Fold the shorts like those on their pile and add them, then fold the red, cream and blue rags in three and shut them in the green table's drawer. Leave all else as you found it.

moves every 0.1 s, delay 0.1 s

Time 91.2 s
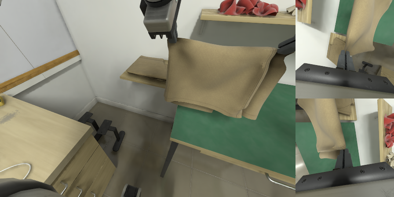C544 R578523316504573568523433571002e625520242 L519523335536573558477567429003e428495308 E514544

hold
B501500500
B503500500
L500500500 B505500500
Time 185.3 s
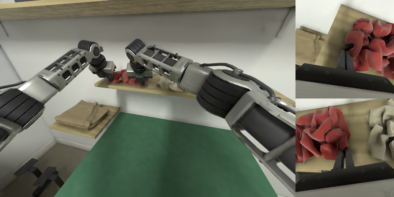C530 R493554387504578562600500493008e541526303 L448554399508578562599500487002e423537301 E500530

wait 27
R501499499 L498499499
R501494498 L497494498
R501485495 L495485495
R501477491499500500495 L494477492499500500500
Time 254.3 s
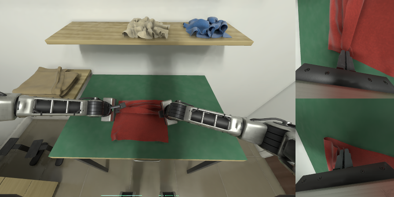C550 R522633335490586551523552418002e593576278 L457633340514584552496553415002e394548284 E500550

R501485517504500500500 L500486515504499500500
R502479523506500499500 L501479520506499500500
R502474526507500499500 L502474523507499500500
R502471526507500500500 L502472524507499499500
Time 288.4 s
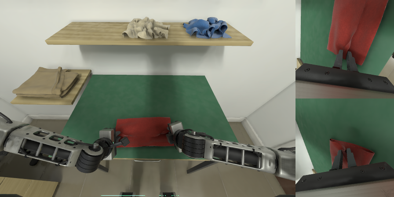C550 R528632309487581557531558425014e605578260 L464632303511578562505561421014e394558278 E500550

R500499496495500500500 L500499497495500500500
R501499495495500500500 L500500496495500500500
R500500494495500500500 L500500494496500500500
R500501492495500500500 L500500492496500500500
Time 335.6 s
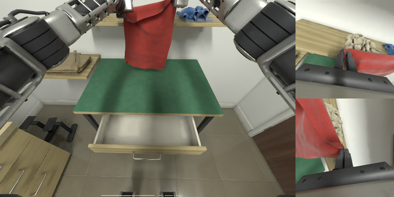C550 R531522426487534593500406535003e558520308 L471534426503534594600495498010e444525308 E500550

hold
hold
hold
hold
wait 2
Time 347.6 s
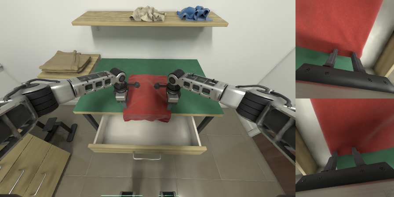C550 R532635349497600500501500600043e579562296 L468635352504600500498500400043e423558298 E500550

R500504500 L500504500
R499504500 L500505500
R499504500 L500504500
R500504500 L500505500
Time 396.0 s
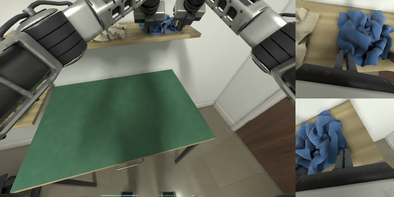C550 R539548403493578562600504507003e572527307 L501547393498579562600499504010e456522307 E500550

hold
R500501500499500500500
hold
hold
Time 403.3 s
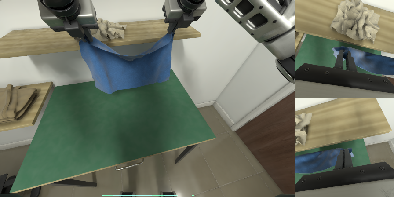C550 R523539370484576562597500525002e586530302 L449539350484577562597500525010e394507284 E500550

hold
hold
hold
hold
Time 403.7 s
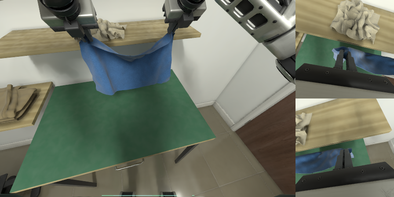C550 R523539370484576562597500525002e586530302 L449539350484577562597500525010e394507284 E500550

hold
hold
hold
hold
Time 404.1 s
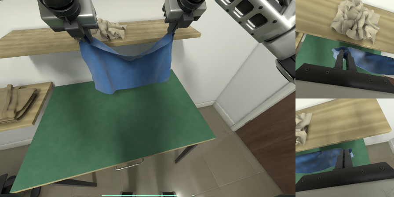C550 R523539370484576562597500525002e586530302 L449539350484577562597500525010e394507284 E500550

hold
hold
hold
hold
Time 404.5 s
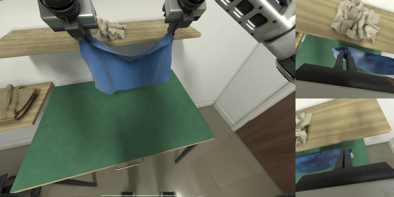C550 R523539370484576562597500525002e586530302 L449539350484577562597500525010e394507284 E500550

hold
hold
hold
hold
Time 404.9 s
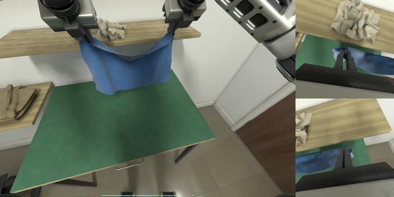C550 R523539370484576562597500525002e586530302 L449539350484577562597500525010e394507284 E500550

hold
hold
hold
hold
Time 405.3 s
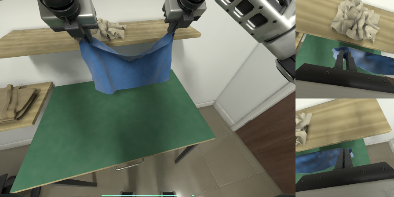C550 R523539370484576562597500525002e586530302 L449539350484577562597500525010e394507284 E500550

hold
hold
hold
hold
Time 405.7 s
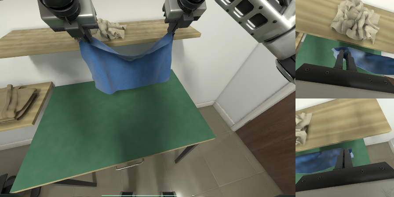C550 R523539370484576562597500525002e586530302 L449539350484577562597500525010e394507284 E500550

hold
hold
hold
hold
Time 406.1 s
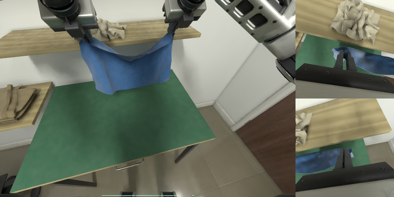C550 R523539370484576562597500525002e586530302 L449539350484577562597500525010e394507284 E500550

hold
R501503500 L499503500
R502507501499500500500e502501499 L498507501
R504513502e504504498 L497513501499500500500
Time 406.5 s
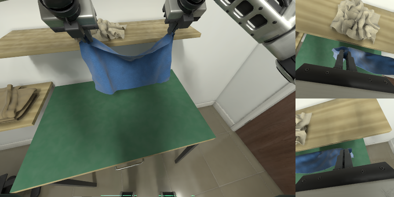C550 R523540370484577562597500525002e586531302 L449540350484577562597500525010e394507284 E500550

R506517503499500500500e506506497 L496518501
R507521503 L496522501499500499500
R507521503499500500500 L495522501499500499500
R506521503498501499500 L495521501498500500500
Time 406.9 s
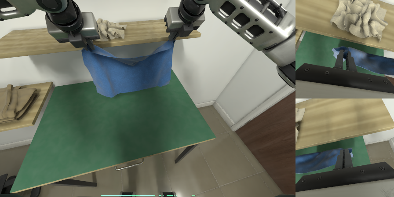C550 R525548371484577561597500525002e589533301 L447548351484578561597500525010e393510283 E500550

R506519503 L496519501
R505514502499500500500 L497515501
R504510501 L498510500500500499500
hold
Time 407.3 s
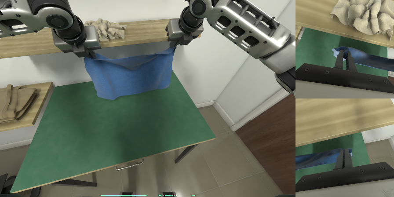C550 R528555372485579560597500524002e590537300 L446555351484579560597500525010e391514283 E500550

L499501500
R500500500
hold
hold
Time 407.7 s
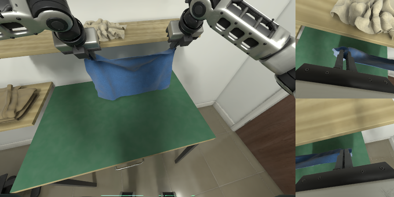C550 R528556372485579560597500524002e591538299 L445556351485579560597500525010e391515283 E500550

hold
hold
hold
hold
hold
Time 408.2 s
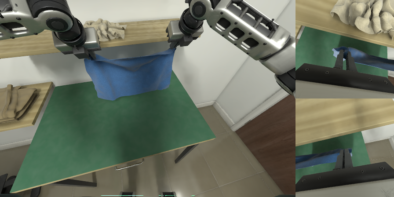C550 R528556372485579560597500524002e591538299 L445556351485579560597500525010e391515283 E500550

hold
hold
hold
hold
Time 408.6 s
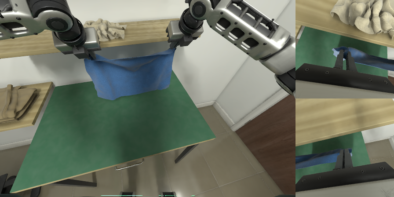C550 R528556372485579560597500524002e591538299 L445556351485579560597500525010e391515283 E500550

hold
R500504500 L500504499
R501510500499500500500 L500510499499500500500
R502518498498500499500 L500517498498500500500
R503522497 L500523496498500500500
R502524495498500499500 L501525494498501500500
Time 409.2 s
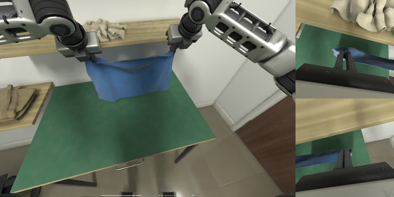C550 R528560372485580559597500524002e591539299 L445559351485580559597500525010e391516283 E500550

R503524493497500499500 L501524492497500499500
R503522489496499499500 L502522489495500499500e499505500
R504521486494500499500 L503521485494500499500e498504499
R504519482493500499500 L504519482494500498500e499504499
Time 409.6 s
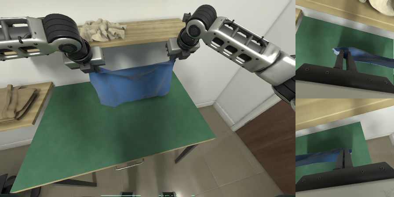C550 R529570368486582555597500525002e593544297 L446570347486582555597500524010e390520283 E500550

R505518479493500498500 L505518478494500498500e498503498
R506516476494500498500 L506516475493500498500
R507516473494500498500e511503492 L507516474493500499500
R508516472493500498500e512502491 L507516473493500499500
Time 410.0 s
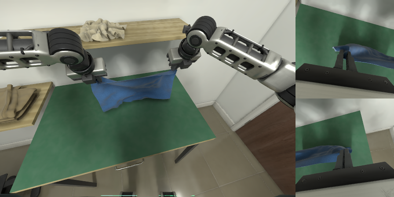C550 R531577360488587547597500524002e596546294 L448577338488587547597500524010e389521282 E500550

R507516472493500499500e511503491 L507516472493500499500
R506516472493500499500 L506515472493500498500
R507516473493500498500 L507516473493500498500
R506517475493500498500 L506517475493500498500
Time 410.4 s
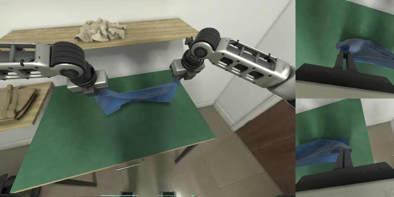C550 R534584348490592539597500524002e601548291 L451584327490592538597501524010e389524282 E500550

R506518476493500498500 L506518476493500498500
R506518477492500498500 L506518477493500498500
R506519478492500498500 L505519477492500498500
R506520479492500498500 L505520478492500498500
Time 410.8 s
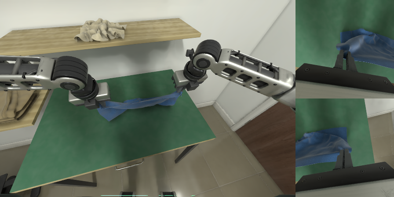C550 R537591337493595529597500524002e603550287 L454591316492595529597500525010e389527282 E500550

R505520478492500498500 L505520478492500498500
R505519478492500498500 L506520478492500498500
R506520478492500498500 L506520479492500498500
R506521479492500498500 L505520479492500498500e502506502
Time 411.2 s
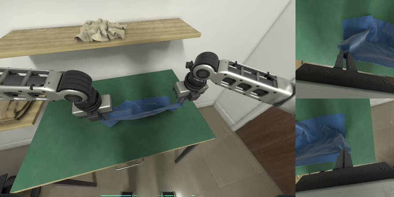C550 R539600328496598518597500524002e605553285 L456600307495598518597500524010e389531283 E500550

R505521479492500498500 L505520479492500498500
R505520480492500498500 L505520480492500498500
R505520480492500498500 L505521480492500498500
R505520480492500498500 L505521480493500498500
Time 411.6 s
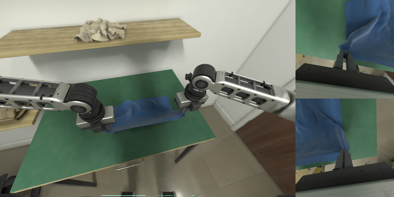C550 R542608319498600506597500524002e606556282 L458608298498600506597501524010e390535284 E500550

R505521480492500498500 L505520480493500498500
R506521480493500498500 L505520480493500498500
R505521480493500498500 L504521480492500498500
R505521481493500498500e501504496 L504522480492500498500
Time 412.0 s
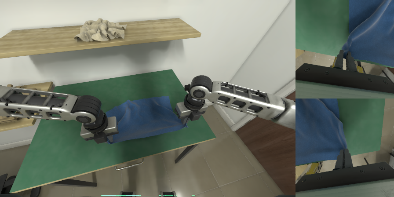C550 R544617311501600495597500524002e607559279 L460617290501600495597500524010e392540284 E500550

R504522482493499498500 L504521481493500498500
R504520483493500498500 L505520483494500498500
R504518484494500499500 L504519485494500499500
R503514488495500499500 L503514488495500499500
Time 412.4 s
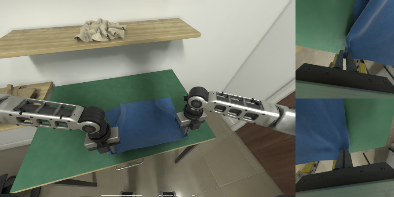C550 R546626303504599485597500524002e606562278 L462626282504599485597500524010e393546284 E500550

R502510492 L502509492497500499500
R501505496 L501504496
R501501499499500500500
hold
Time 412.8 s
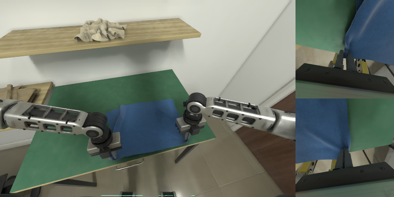C550 R547631299505598480597500524002e606563276 L463631278505598480597500524010e394549284 E500550

hold
hold
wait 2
R500504500501500500500 L500504500
R501507501501500500520 L500507499500500500516
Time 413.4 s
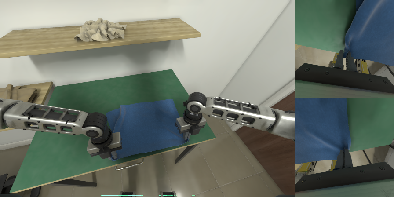C550 R547631299505598479597500524002e606563277 L463631278505598480597500524010e394549283 E500550

R505506501 L497507498
R509502502500500500505 L493503499500500500505
R512500503 L489500498e492494494
R513498504 L487498496e489492492
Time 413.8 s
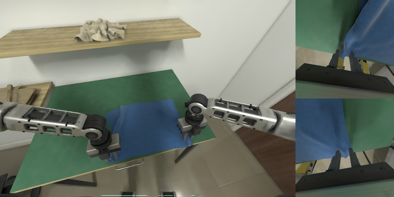C550 R549633300505598480597500524026e607563275 L461633277505598480597500524031e393550282 E500550

R516497504 L483496496e486492487
R516496504 L481496495e484492484
R510497503 L487497497e488493489
L495499499e495497496
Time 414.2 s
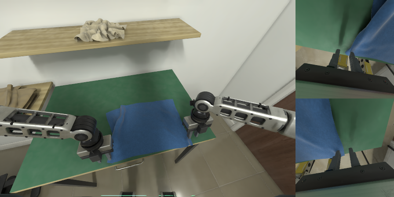C550 R556631301505598480597500524026e611561273 L454632275505598480597500524031e388547277 E500550

Le499499500
L500500500
R501499500 L499499500
R501495502501500500500 L496495501501500500500
R502488504503500500504 L493488502502500500504
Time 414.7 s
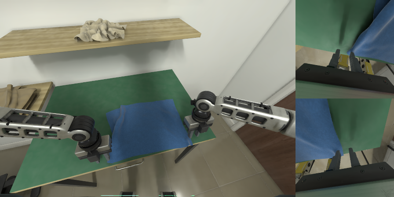C550 R556631302505598480597500524026e611560273 L453631275505598480597500524031e387546276 E500550

R502478508505500501500 L489479505504500501500
R501470512506500502500 L486471508506500502503
R497466514507499502500 L488467513508500502500
R492465515508499502500 L492465517508500502500
